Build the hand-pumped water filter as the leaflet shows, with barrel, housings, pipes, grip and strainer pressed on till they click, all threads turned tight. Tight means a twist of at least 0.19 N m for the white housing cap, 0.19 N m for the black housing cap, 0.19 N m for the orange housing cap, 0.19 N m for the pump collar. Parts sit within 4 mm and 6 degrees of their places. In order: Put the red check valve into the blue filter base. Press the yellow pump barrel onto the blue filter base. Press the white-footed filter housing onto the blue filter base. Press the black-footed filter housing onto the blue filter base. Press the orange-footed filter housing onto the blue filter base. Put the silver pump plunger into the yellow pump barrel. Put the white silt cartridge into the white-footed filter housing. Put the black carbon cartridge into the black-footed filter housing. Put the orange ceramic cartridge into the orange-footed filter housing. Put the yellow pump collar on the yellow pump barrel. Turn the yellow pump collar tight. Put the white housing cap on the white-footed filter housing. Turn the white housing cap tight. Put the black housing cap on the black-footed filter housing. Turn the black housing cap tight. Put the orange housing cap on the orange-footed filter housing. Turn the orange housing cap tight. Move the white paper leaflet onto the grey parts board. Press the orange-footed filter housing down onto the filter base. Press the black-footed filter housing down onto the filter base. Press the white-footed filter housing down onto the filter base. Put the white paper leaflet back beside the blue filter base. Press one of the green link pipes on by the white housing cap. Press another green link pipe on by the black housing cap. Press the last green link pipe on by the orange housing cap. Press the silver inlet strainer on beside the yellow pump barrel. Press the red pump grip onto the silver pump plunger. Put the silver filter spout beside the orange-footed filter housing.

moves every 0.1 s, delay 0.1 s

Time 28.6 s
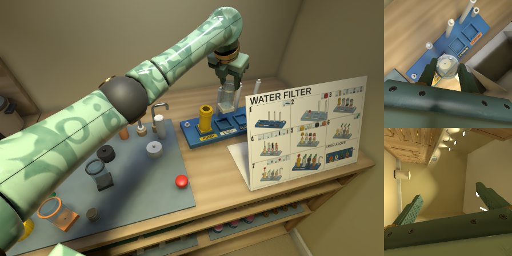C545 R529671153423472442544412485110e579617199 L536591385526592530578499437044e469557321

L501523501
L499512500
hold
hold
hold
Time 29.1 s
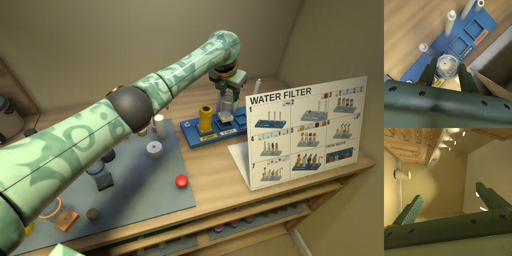C545 R529671153423472442544412484110e579617199 L537601386526592530577499436044e470561320

L500506499500500499500
L500513499499500498500
L499513500
L499510500
L500507499
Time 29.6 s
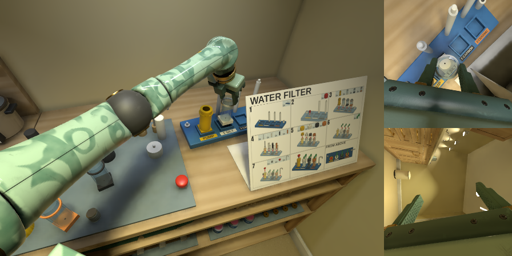C545 R529671153423472442544412485110e579617199 L537606386528592529577497436044e470563320

L500506499
L500507499
L500507500
L501509500
L501508499
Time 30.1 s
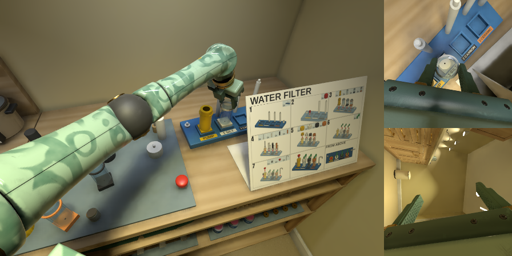C545 R529671153423472442544412484110e579617199 L537610386528591529577497436044e470565319

L500509499
L500512499
L500513500
hold
L501512499
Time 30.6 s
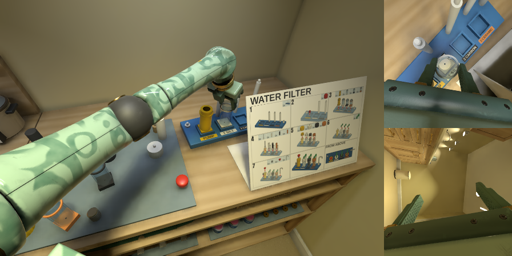C545 R529672153423472442544412484110e579617200 L537611387528591530577498436044e470565319

hold
L501511499
L501506499499501500500
L500501500500501500511
L500500500
hold
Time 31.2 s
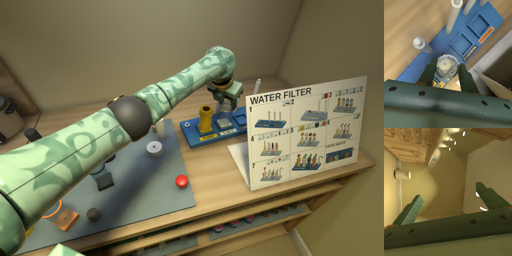C545 R529671153423472442544412484110e579617199 L536611386528591530577498436052e469566319

L500498499
L500497499
L500493500
L500486500
L499473499
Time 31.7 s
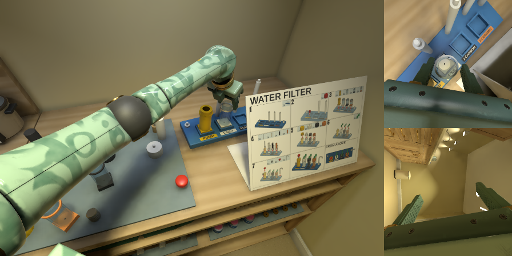C545 R529671153423472442544412484110e579617199 L537609386529591530576497435055e469565319

L496464497500497500500
L480469489500488500500
L462482479500480500508
L449494473500474500500e449521502
L445503471500471500500
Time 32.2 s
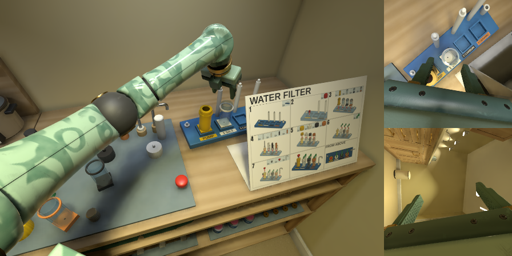C545 R529671153423472442544412484110e579617199 L528595382523591535586498449063e458566322

L445508469499470500500
L446508468499470501500
L444508468499470501500
L444508468499470501500
L444508467499470501500
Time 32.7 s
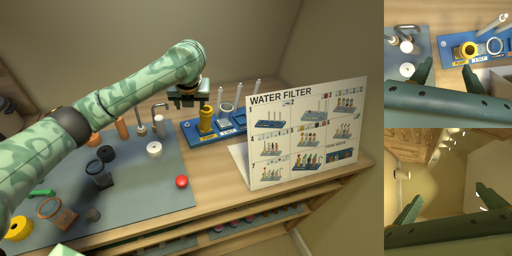C545 R529672153423472442544412484110e579617199 L498598365502591542600497502063e432573320

L444507467498470500500
L444508466498470500500
L444508466498469501500
L445507466498469501500
L445507465498469500500
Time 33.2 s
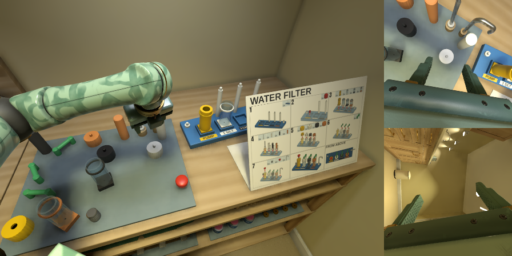C545 R529672153423472442544412484110e579617199 L467602347479591536583498555063e408562315

L445508465498470500500
L447507466498471500500
L455506470499475500500
L465506476499480501500
L475508483499485501500
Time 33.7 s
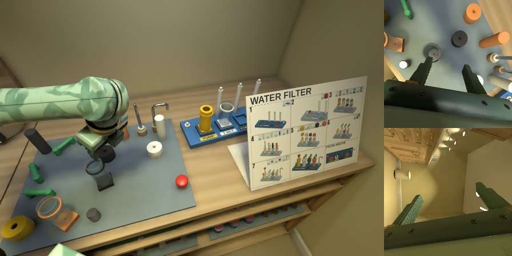C545 R529672153423472442544412484110e579617199 L439605329464591519543498590063e388552302

L483508489499490500500
L491505494499495500500
hold
L500500499
hold
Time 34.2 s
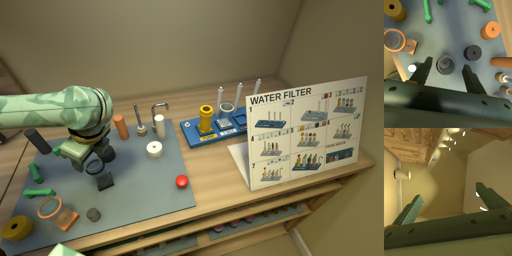C545 R529672153423472442544412484110e579617199 L431608324461591512528499596063e383551296

L499501500
L499508501499499500500
L500515501499499499500
L500516501
L500513500500500500500
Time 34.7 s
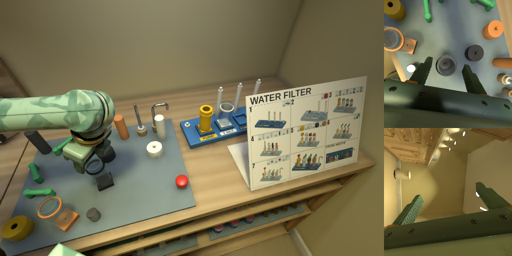C545 R529672153423472442544412484110e579617199 L431612324462592511527500596063e383552296

L500509500
L500506500
L500503500
hold
hold
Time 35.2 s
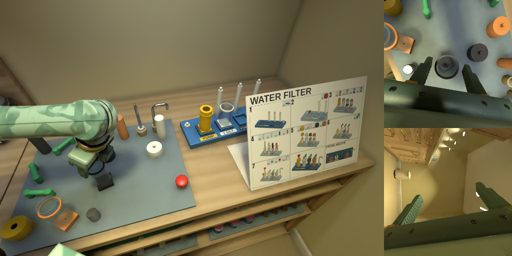C545 R529672153423472442544412484110e579617199 L431616324462592510527501596063e384554297

L500500499500500500470
hold
L500500500
hold
hold
hold
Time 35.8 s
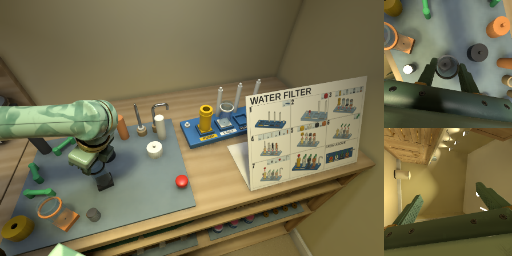C545 R529672153423472442544412484110e579617199 L431616324462592510527501596044e384554297

L500489500
L500480500
L500485499
hold
L500499500
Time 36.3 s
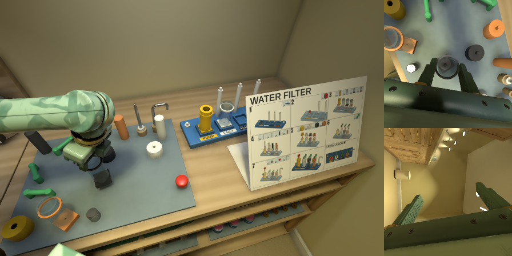C545 R529672153423472442544412484110e579617199 L431611324462592510527501596044e383552296

hold
hold
B505498500
B512494499
B520489498
B526487498
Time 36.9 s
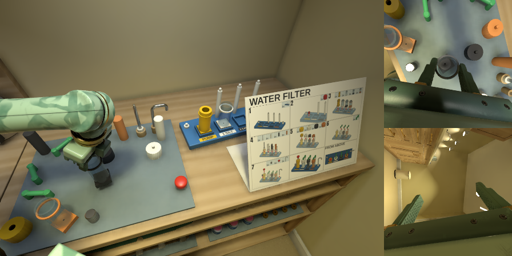C545 R529672153423472442544412484110e581617200 L431611324462592511528500596044e385552298

B528486498
B527486498
B523488498
B517491499
B509495500
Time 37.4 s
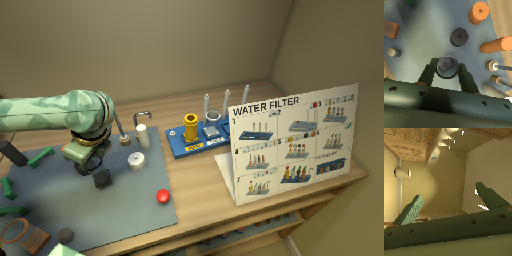C545 R529672153423472442544412485110e579617199 L431611324462592510527501596044e383552296

hold
hold
hold
hold
L502498501
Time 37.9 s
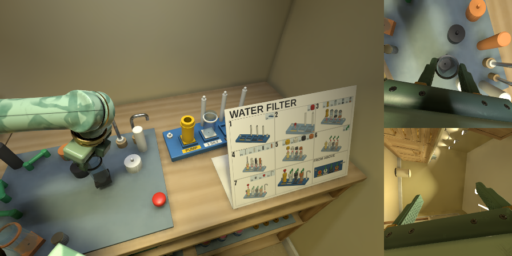C545 R529672153423472442544412484110e579617199 L431611324462592510527500596044e384552297

L507489504500503500500
L515479508500507500500
L528472514500513500500
L538468520500517500500
L546469525500521500500e533489532
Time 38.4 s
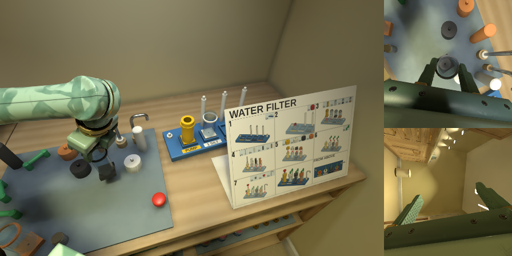C545 R529672153423472442544412484110e579617199 L440601329464592516541501591044e391550306

L550472527501523500500e536482531
L552472527501524500500e538481528
L553472527500524500500e538485524
L553472527500524500500e540491521
L553474528501524499500e539494517
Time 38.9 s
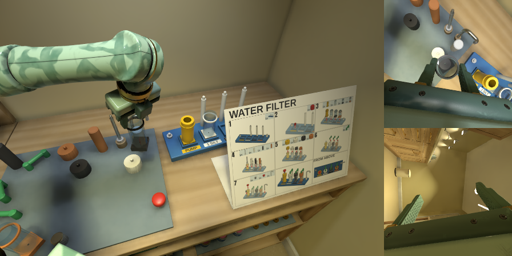C545 R529672153423472442544412484110e579617199 L465587342472592528573501568044e408542318

L554478528501525499500e540500514
L555483528501526499500
L557492529501526500500
L558498530501526500500
L559500530501527499500
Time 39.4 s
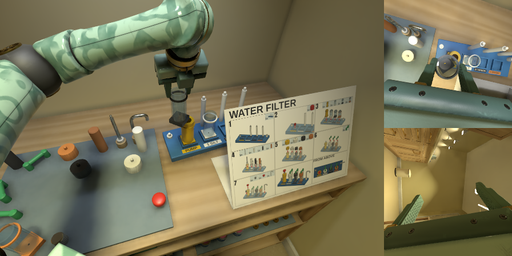C545 R529672153423472442544412484110e578617199 L496577358489592538596501526044e433545326

L558502529501527499500
L557503528501527499500
L555506527501526499500
L545524522501521499500
L533542517502515499500
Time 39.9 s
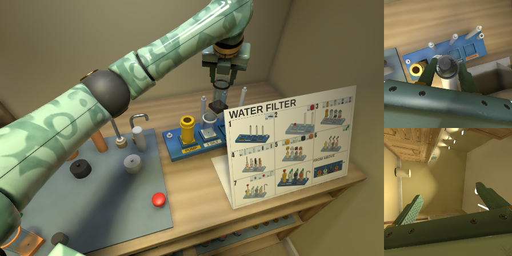C545 R529672153423472442544412484110e578617199 L528578373509592538597500476044e462555324

L519545512502510499500
L511539507501506499500
L506531504500503500500
L504523503500502500500
L501512501
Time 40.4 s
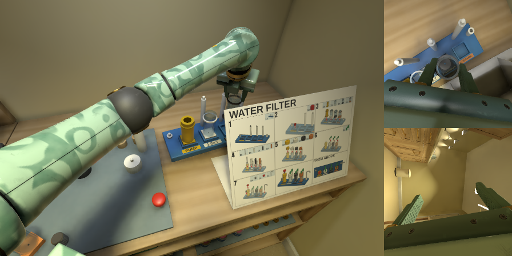C545 R529672153423472442544412484110e578617199 L540598379517591537591500459044e471561320

L499504500
hold
hold
L498508501500500499500
L496515501499500499500
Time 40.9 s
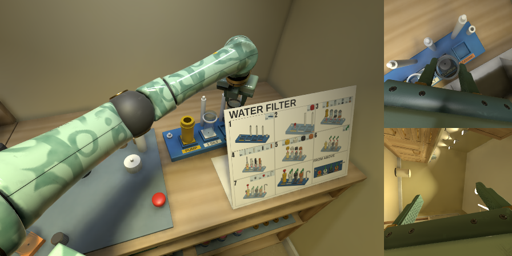C545 R529672153423472442544412484110e578617199 L540601379517591537591500458044e471563319

L496515501
L499510500
L500507499
L500506499
L500507500
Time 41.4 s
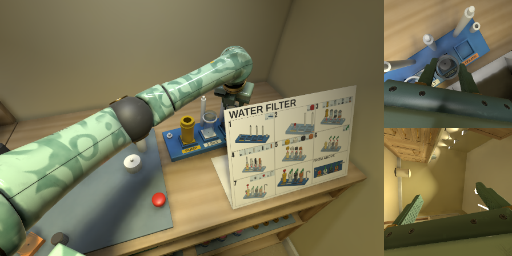C545 R529672153423472442544412484110e578617199 L539608380518592536591498458044e470566319

L500507500
L500507499
L500507499
L500510499
L500513500
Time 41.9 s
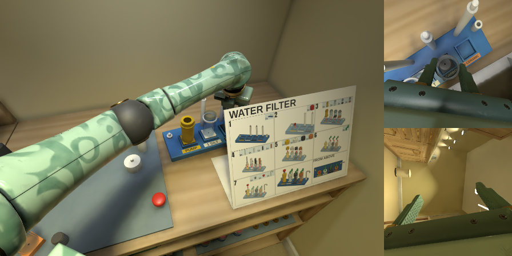C545 R529672153423472442544412484110e578617199 L540611380518591537591499458044e470567319

hold
hold
L500513500
L500513500499500500500
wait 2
L500506500500500500500
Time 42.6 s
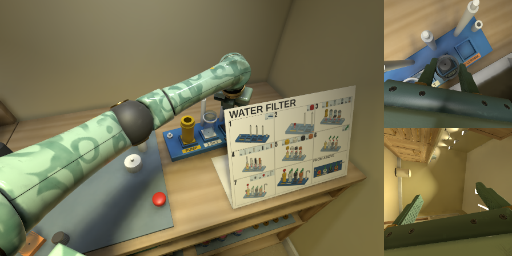C545 R529672153423472442544412484110e578617200 L539611380519591537591498458044e470568319

L499501500500500500511
L499500500
hold
hold
L500498500
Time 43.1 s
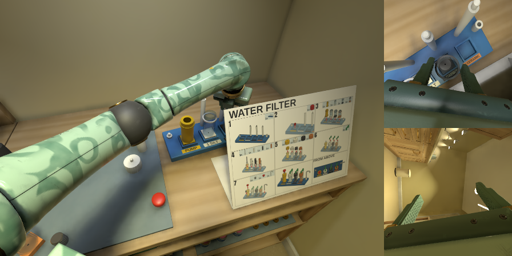C545 R529672153423472442544412484110e578617199 L539611380519591537591498458055e469568318

L500493500
L499486499
L493476497500497500500
L485470494500492500500
L467478486500482500500
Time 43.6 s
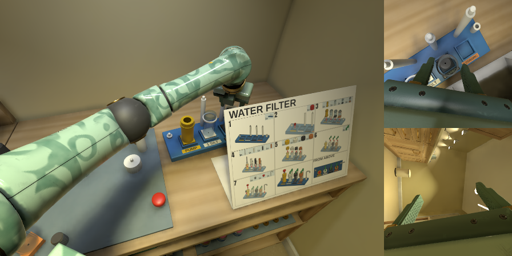C545 R529672153423472442544412484110e578617199 L538605379518591537591499460055e468566319

L450490478500472500508
L442497475500468500500
L441499474500467500500
L441500473499467501500
L442501473499467501500e456483506
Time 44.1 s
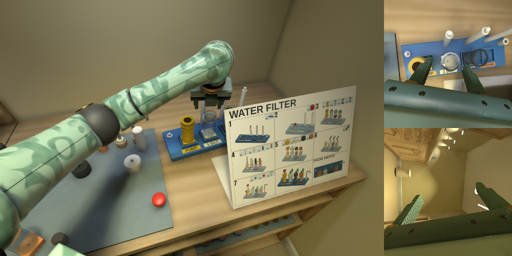C545 R529672153423472442544412484110e578617199 L509599366497591542599498513063e444572321

L442503472499467501500e450464509
L441505471499467500500e452460505
L440506471498466500500
L441506470498466500500
L442507470498467500500
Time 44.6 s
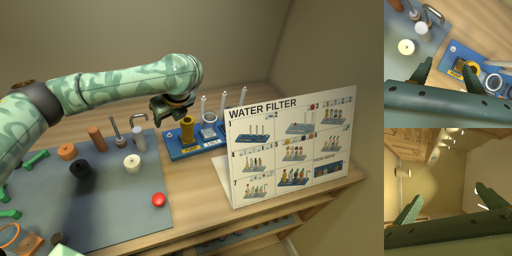C545 R529671153423472442544412484110e579617199 L480600353475591533577498564063e423558322

L442507470498467500500
L442506469498467500500
L444506469499467500500
L446506470499468500500
L451506472498471500500
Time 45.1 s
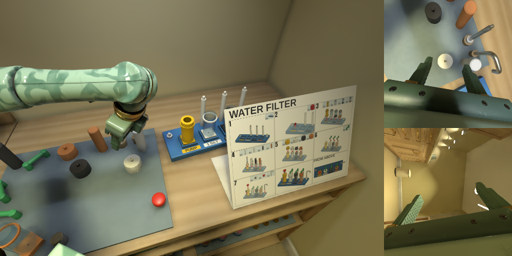C545 R529671153423472442544412484110e579617199 L449604337461591512526498597063e400548313

L461505478499476500500
L471504484499482501500
L484502491499490501500
L495500497
hold
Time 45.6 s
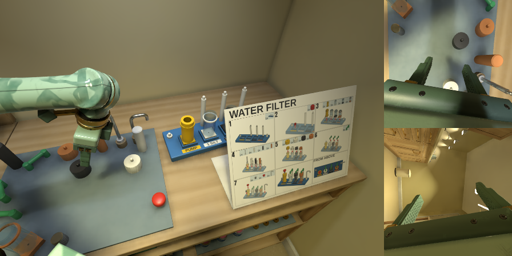C545 R529672153423472442544412484110e579617199 L431606327460591495488500599063e386546301

hold
hold
B494502500
B484505500
B473507500
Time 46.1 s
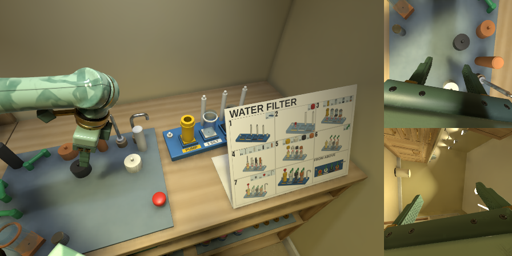C545 R529671152424472442544412485110e579617199 L430606326459591495487500599063e386545301

B463510500
B455512499
B450514499
B447515500
B446515500
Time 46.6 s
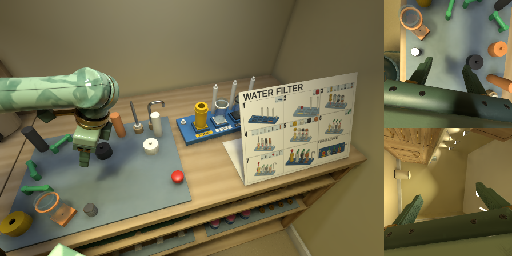C545 R529672153423472442544412484110e581617202 L430606327459591495487500599063e388545304

B448514500
B452513499
B458512499
B466510500
B476507500
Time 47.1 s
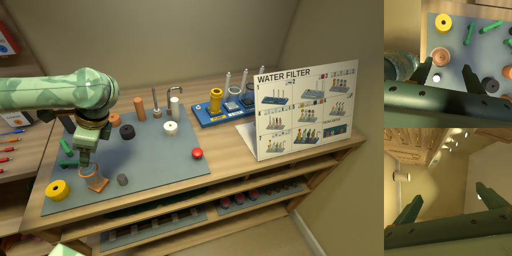C545 R529672153423472442544412484110e580617201 L431606327460591495487500599063e388546303

L501500501 B488503500
hold
hold
hold
hold
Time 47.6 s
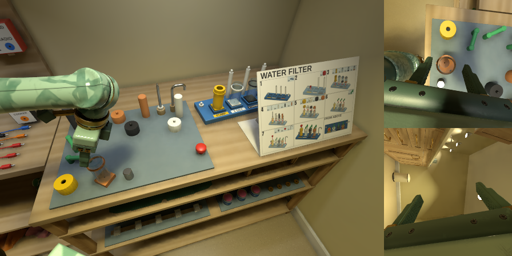C545 R529671153423472442544412485110e579617199 L430606326460591495487500599063e386545301

hold
hold
hold
hold
hold
L500511500
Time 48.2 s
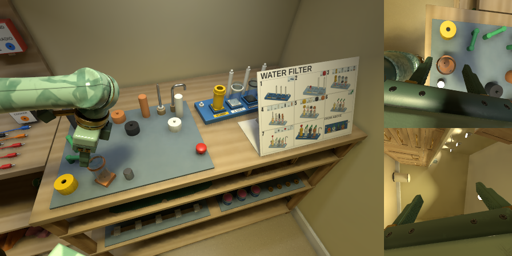C545 R529672153423472442544412484110e579617199 L430606327460591495487500599063e386545301

L500521501500500499500
L500520501
L500514500
L500509500
L500506500
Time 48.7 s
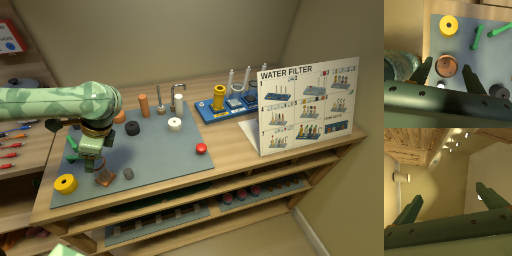C545 R529672153423472442544412484110e579617199 L431615327460592495487500599063e387549301

L500503500
hold
hold
L500500499500500500470
hold
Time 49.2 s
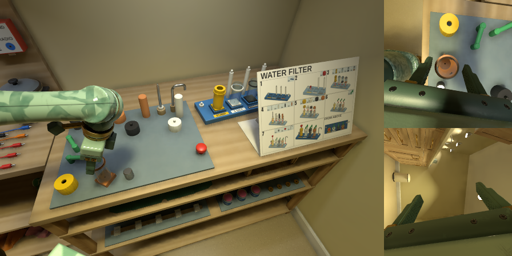C545 R529672153423472442544412484110e579617199 L431616327460592495487500599063e387550301

L500500500
hold
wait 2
L502487501500501500500
L505472503500503500500
L517464509500511500500
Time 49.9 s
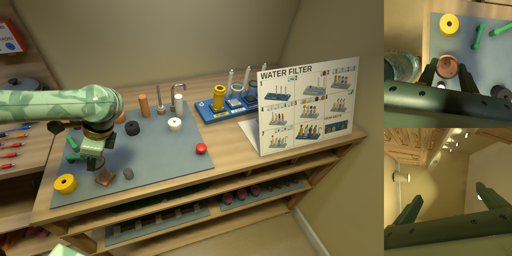C545 R529671153423472442544412485110e579617199 L431612327461592495489500599044e387547302

L531464516500520500500
L543474524500527501500
L548486527500530501500
L542492523500527500500
L532495516501520499500
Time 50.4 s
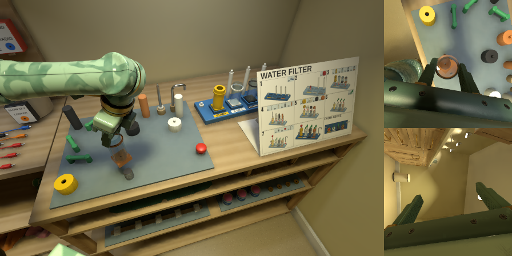C545 R529672153423472442544412485110e579617199 L448599337461591510527501596044e399545313

L517498508501511499500
hold
L500500500
hold
hold
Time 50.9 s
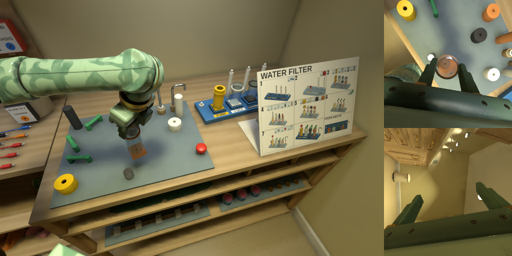C545 R529671153423472442544412484110e579617199 L457598341464592518545500589044e406546316

B502499500
B506497500
B510496500
B514494500
B517492500
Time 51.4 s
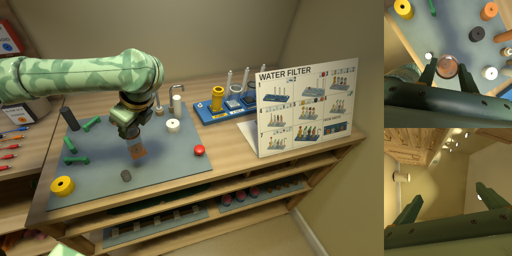C545 R529672153423472442544412484110e578617198 L457598341464592518545500589044e405546316

B520490499
B523489499
B527488500
B529487500
B531486499
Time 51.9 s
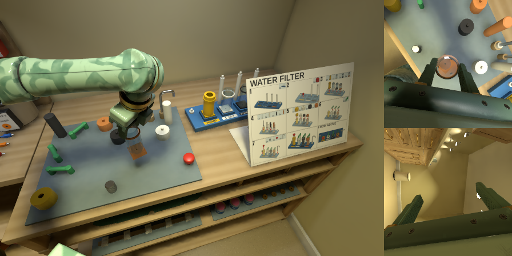C545 R529672153423472442544412484110e578617198 L457598341464592518545500589044e404546315

B533485499
L500499500 B534484500
B534484500
B534484499
B534484499
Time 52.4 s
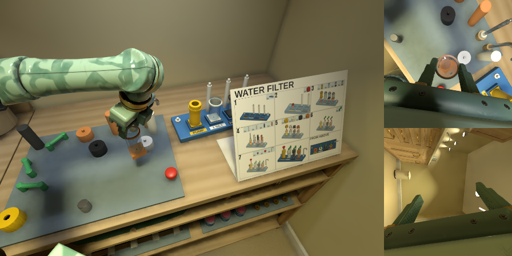C545 R529672153423472442544412484110e577617197 L457598341464592518545500589044e404546315

B534485500
B533486500
B531486499
B528487499
B526488500
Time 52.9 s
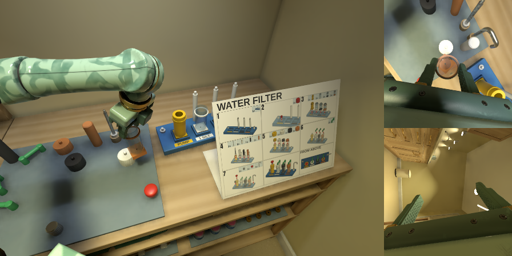C545 R529671153423472442544412485110e579617199 L457598341464592518545500589044e405546316

B523489500
B520491500
B517492499
B513494499
B509496500
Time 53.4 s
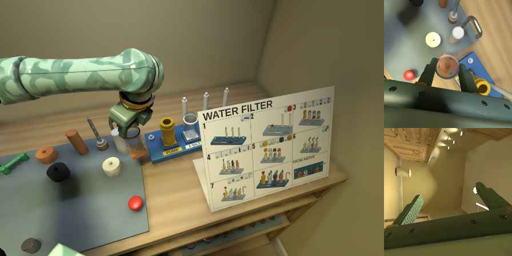C545 R529671153423472442544412485110e579617199 L457598341464592518545500589044e405546316

B505498500
hold
hold
L505487502500504500500
L512474506500508500500
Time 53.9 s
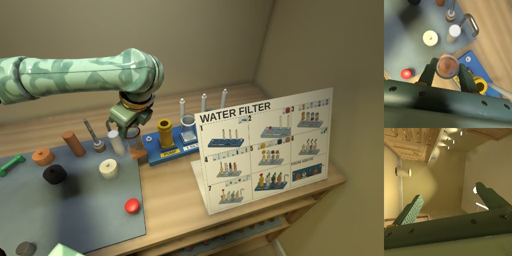C545 R529672153423472442544412484110e579617199 L458597341465592518546500589044e406546317

L519462510500511500500e513473507
L526455514500515500500e519464508
L537463520500523500500e525479510
L548477526501531500500
L555490530501535501500
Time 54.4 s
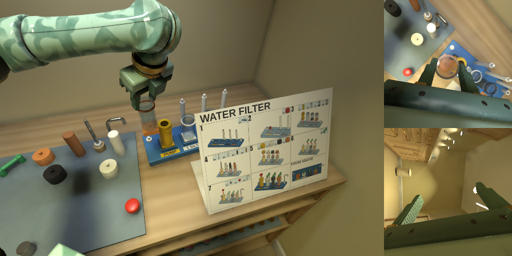C545 R529672153423472442544412484110e579617199 L473578350472592528572500569044e415534321

L559497531501537501500
L560500531501537500500
L560500531501537499500
L559501530501537499500e551540499
L559502529501537500500
